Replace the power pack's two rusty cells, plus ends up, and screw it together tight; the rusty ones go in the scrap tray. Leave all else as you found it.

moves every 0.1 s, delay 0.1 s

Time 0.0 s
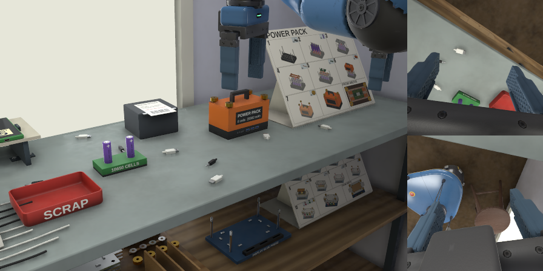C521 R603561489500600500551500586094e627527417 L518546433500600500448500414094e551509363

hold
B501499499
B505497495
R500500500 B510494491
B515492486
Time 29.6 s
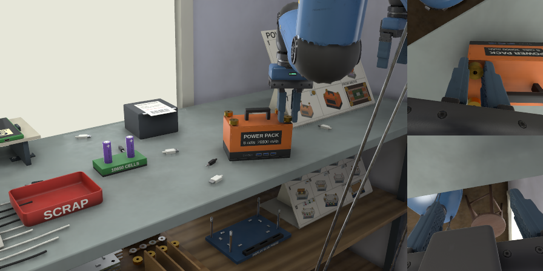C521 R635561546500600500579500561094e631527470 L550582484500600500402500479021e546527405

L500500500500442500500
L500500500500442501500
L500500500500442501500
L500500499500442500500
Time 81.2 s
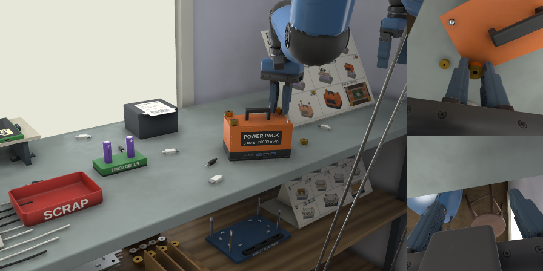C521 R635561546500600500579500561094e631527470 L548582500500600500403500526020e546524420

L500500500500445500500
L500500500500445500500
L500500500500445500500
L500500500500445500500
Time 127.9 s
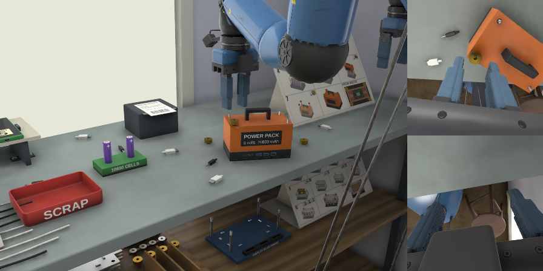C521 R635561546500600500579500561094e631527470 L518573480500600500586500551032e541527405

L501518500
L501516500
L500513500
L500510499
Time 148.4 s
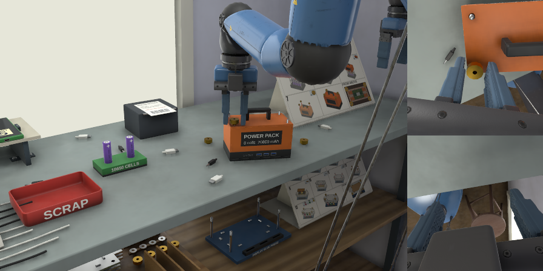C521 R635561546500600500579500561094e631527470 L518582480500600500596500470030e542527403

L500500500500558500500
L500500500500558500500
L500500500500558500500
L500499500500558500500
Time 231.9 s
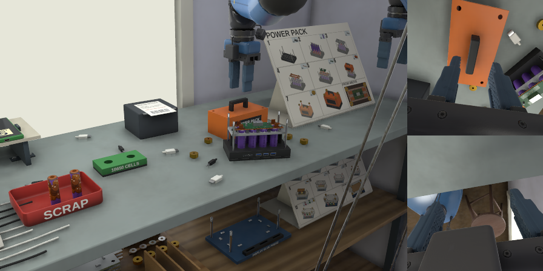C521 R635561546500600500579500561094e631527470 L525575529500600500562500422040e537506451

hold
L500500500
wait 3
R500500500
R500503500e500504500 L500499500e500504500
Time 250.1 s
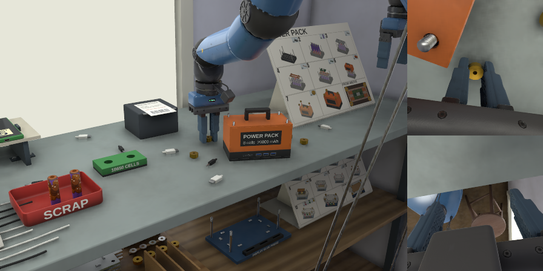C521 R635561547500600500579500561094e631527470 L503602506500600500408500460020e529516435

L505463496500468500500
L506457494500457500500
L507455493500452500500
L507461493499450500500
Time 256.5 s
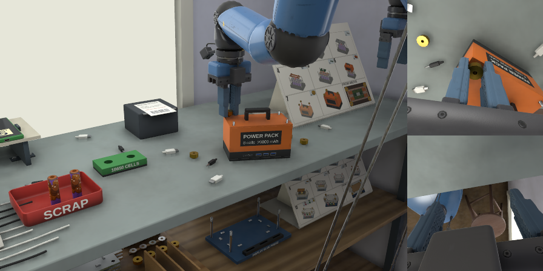C521 R635561546500600500579500561094e631527470 L515582496500600500587500549020e538524419

hold
hold
hold
L500500500500487500500
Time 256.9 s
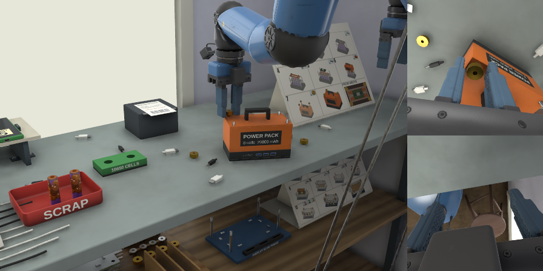C521 R635561546500600500579500561094e631527470 L515582496500600500587500549030e538524419

L500500500500463500500
L500499500500447500500
L500499500500443500500
L500500500500442500500
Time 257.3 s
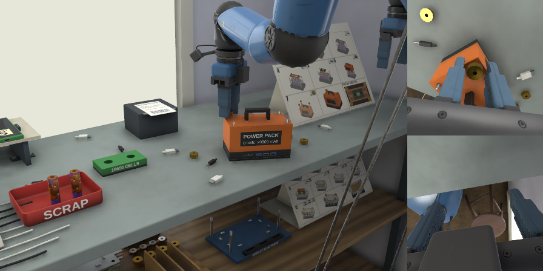C521 R635561546500600500579500561094e631527470 L515582496500600500535500594030e538524419

L500500500500442500500
L500500500500442500500
L500499500500442500500
L500499499500442500500
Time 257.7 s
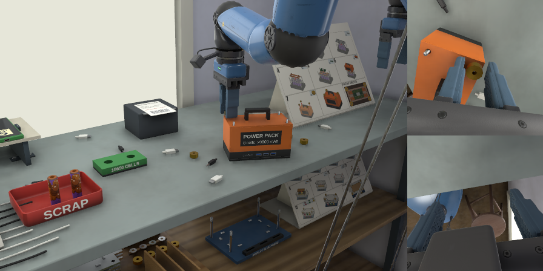C521 R635561546500600500579500561094e631527470 L515582496500600500448500586030e538524419

L500500499500441500500
L500500500500442500500
L500500500500442500500
L501500500500442500500
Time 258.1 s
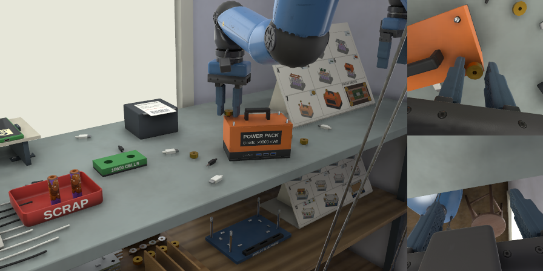C521 R635561546500600500579500561094e631527470 L515582496500600500401500513030e538524419

L501500500500442500500
L500500500500442500500
L500500500500442500500
L500499500500442500500
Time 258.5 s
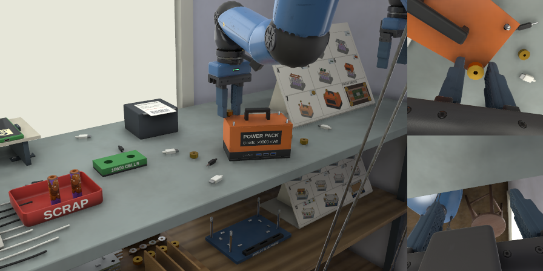C521 R635561546500600500579500561094e631527470 L515582496500600500428500431030e538524419

L500499500500442500500
L500500500500442500500
L500500499500442500500
L500499500500442500500
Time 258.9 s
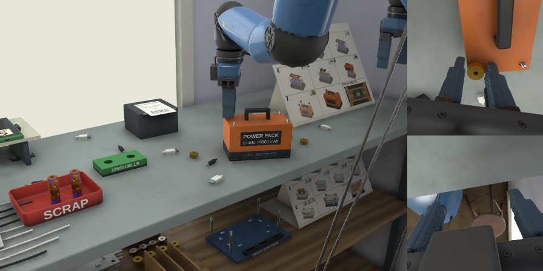C521 R635561546500600500579500561094e631527470 L515582496500600500509500400030e538524419

L500500500500442500500
L500500500500442500500
L500500500500442500500
L500499500500442501500
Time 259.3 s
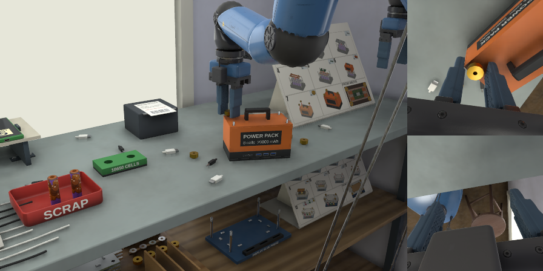C521 R635561546500600500579500561094e631527470 L515582496500600500583499445030e537524419

L500499500500442501500
L500500500501455500500
L500500499501479500500
L500500499500495500500
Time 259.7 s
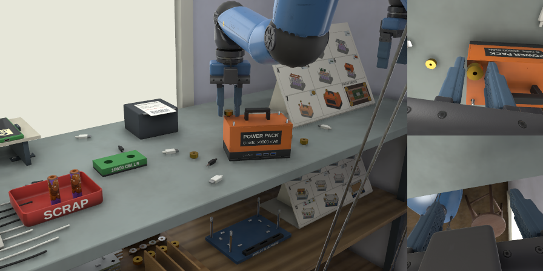C521 R635561546500600500579500561094e631527470 L515582496500600500600500505030e538524419

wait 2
L500499500500500500482
hold
L500500500
hold
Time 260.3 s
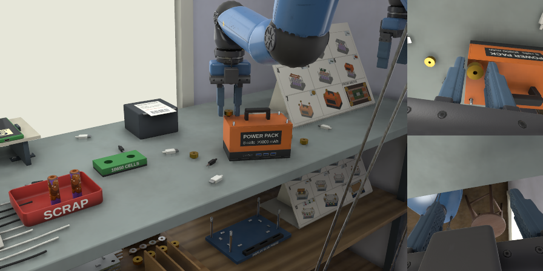C521 R635561546500600500579500561094e631527470 L515582496500600500600500506022e538524419

hold
hold
L500500500500514500500
L500500500500537500500
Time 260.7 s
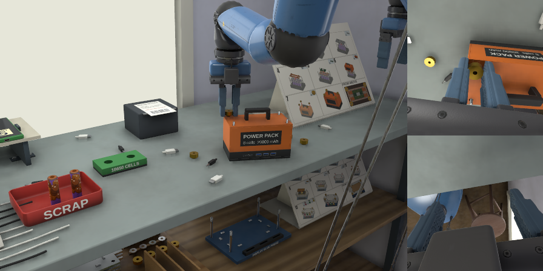C521 R635561546500600500579500561094e631527470 L515582496500600500600500497020e538524419

L500500500500553500500
L500500500500558500500
L500500500500558500500
L500500500500558500500
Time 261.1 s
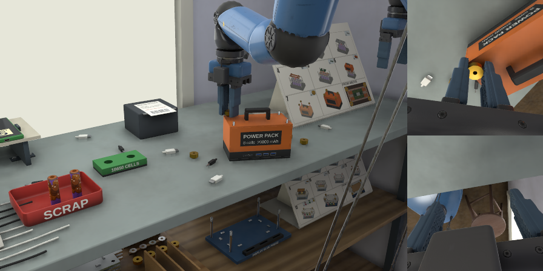C521 R635561546500600500579500561094e631527470 L515582496500600500564500423020e538524419

L500500500500558500500
L500500500500558500500
L500500500500558500500
L500500500500558500500
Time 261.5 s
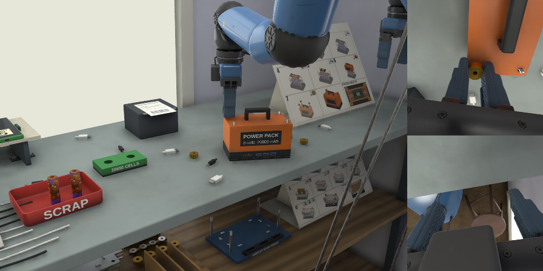C521 R635561546500600500579500561094e631527470 L515582496500600500480500402020e538524419

L500500500500559500500
L500500500500559500500
L500500500500558500500
L500500500500558500500
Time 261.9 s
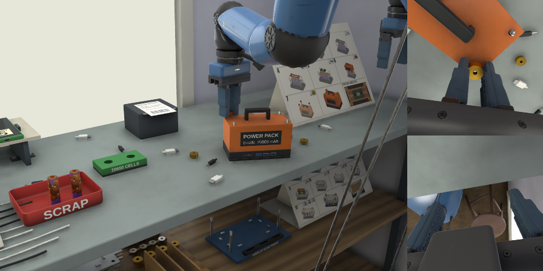C521 R635561546500600500579500561094e631527470 L515582495500600500411500455020e538524419

L500500500500558500500
L500500500500558500500
L500500500500558500500
L500500500500558500500
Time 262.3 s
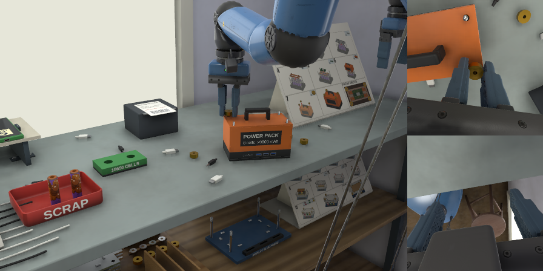C521 R635561546500600500579500561094e631527470 L515582495500600500409500542020e538524418

L500500500500558500500
L500499500500558500500
L500499500500558500500
L501499500500558500500
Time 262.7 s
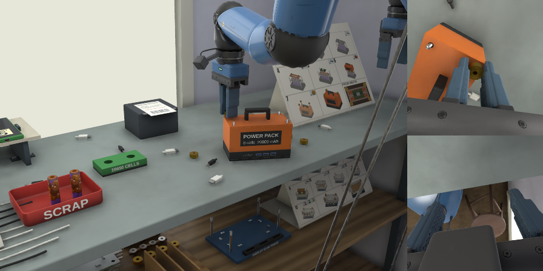C521 R635561546500600500579500561094e631527470 L515582496500600500475500597020e538524419

L501499500500559500500
L500499500500559500500
L500499500500558500500
L500499500500558500500
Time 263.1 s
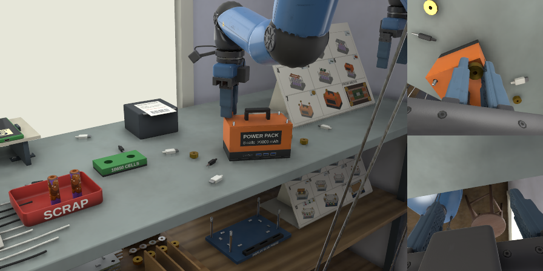C521 R635561546500600500579500561094e631527470 L515582496500600500561500580020e538524419

L500499500500545500500
L500499500500521500500
hold
hold
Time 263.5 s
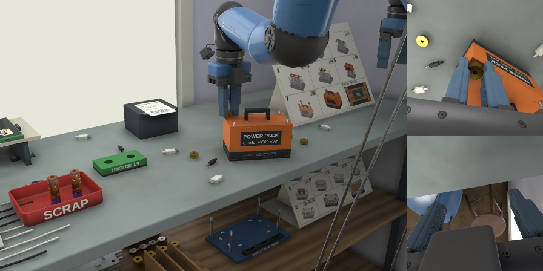C521 R635561546500600500579500561094e631527470 L515582496500600500587500549020e538524419

hold
hold
hold
L500498500
hold
hold
L500498500500500500510
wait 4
L501500499
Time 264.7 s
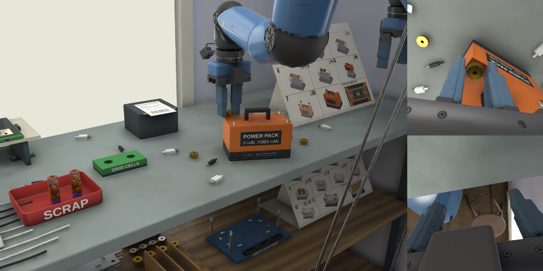C521 R635561546500600500579500561094e631527470 L515582496500600500587500549030e538524419

L501501499500487500500
L500500499500463500500
L500500500500447500500
L500500500500442500500
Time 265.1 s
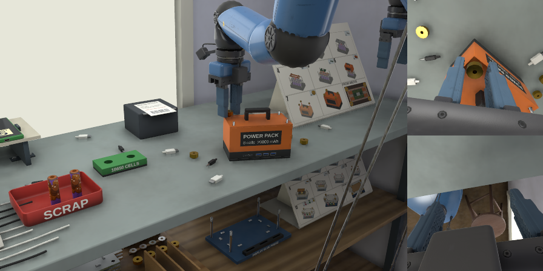C521 R635561546500600500579500561094e631527470 L515582496500600500564500577030e538524419

L500500500500442500500
L500500499500442500500
L500500499499442500500
L500500500499442500500
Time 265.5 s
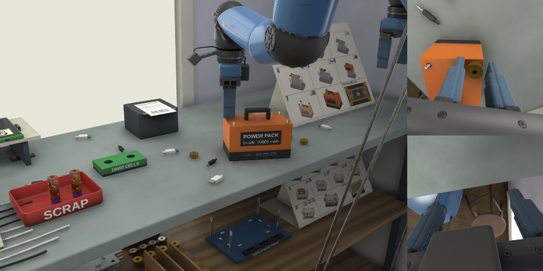C521 R635561546500600500579500561094e631527470 L515582495500600500479500598030e538524419

L500499500500442500500
L500499500500441500500
L500500500500442500500
L500500500500442500500
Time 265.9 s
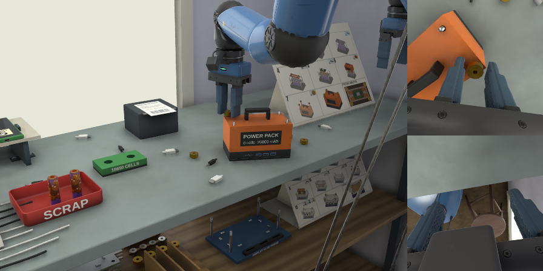C521 R635561546500600500579500561094e631527470 L515582496500600500411500545030e538524419

L500500500500442500500
L500500500500442500500
L500499500500442500500
L500499500500442500500
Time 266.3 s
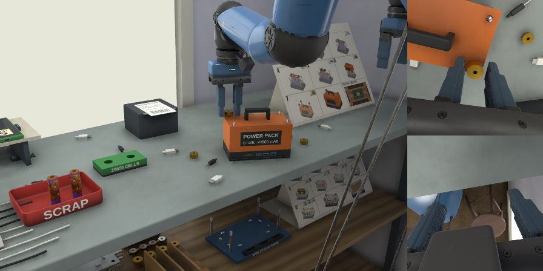C521 R635561546500600500579500561094e631527470 L515582496500600500409500458030e538524419

L500500500500442500500
L500500500500442500500
L501500500500442500500
L501500500500441500500
